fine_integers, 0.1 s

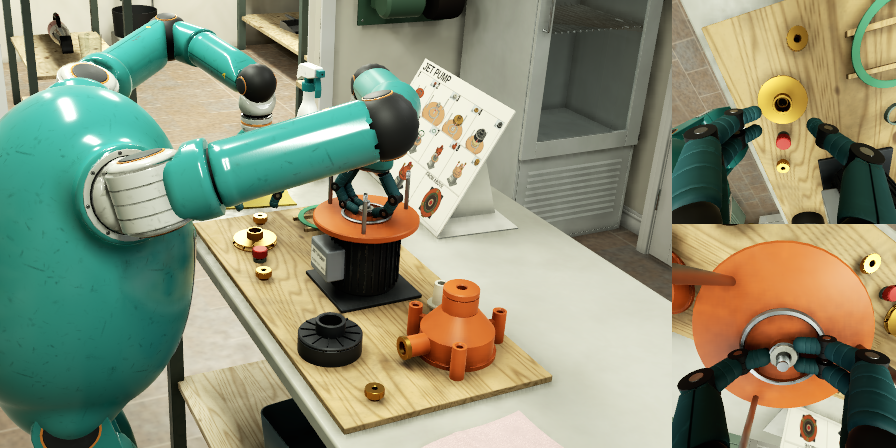R 461 -41 154, 0 0 -100, -50 87 0, 21, tips 0 -21 130, 12 17 130, -12 17 130. L 341 192 104, 0 0 -100, 96 -29 0, 50, tips 0 34 146, 12 -33 147, -12 -33 147. Base. Camera -228 -1359 813, 39 82 -42, 91 -42 4
46090,-4146,15419,8151,-30336,78,2085,0,-2115,12952,1152,1681,13020,-1152,1679,13038,34080,19175,10396,-25243,-18645,1,4977,0,3429,14570,1152,-3258,14676,-1151,-3259,14676,0,0,0

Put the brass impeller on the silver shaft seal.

46088,-4136,15416,8150,-30336,81,618,0,-1421,12656,1151,995,12700,-1151,1062,12746,34081,19173,9030,-25241,-18645,5,3698,0,2783,14470,1151,-2761,14626,-1151,-2762,14626,0,1,0
